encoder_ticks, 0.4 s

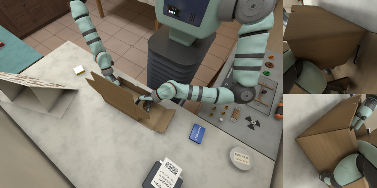R joints 80 54 -121 101 -24 -9 74, 446 -161 17, 41 -5 -91, 2 100 -4, 11, tips 12 28 104, 17 51 104, 3 52 104. L joints 35 36 -64 103 20 -44 -1, 450 39 23, 68 7 -73, -10 100 0, 37, tips 13 -11 104, 17 -62 105, 4 -58 105. Torso joints 304. Base. Camera 660 217 684, -39 -31 -87, -59 80 -2
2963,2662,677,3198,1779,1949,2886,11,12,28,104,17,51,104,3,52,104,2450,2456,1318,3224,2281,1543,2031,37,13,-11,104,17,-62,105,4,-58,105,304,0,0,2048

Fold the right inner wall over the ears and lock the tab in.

2917,2671,715,3187,1747,1946,2872,0,14,34,102,17,50,104,3,52,104,2431,2464,1331,3285,2274,1492,2045,45,13,-6,103,17,-63,105,4,-63,105,303,0,0,2048
